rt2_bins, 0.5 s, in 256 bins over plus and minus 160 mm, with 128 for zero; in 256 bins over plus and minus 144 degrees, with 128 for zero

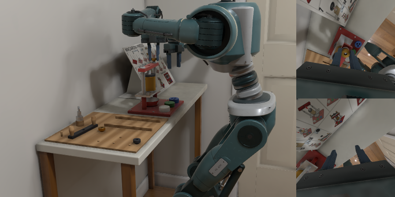R 348 -370 152, 0 0 -100, -48 -88 0, 59. L 379 -142 225, 0 1 -100, -97 -26 0, 24. Base. Camera -170 1353 455, 35 -90 -26, -93 -36 -3

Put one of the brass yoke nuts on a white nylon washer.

0 128 128 128 128 128 128 118 128 128 128 128 128 159 164 128 128 128
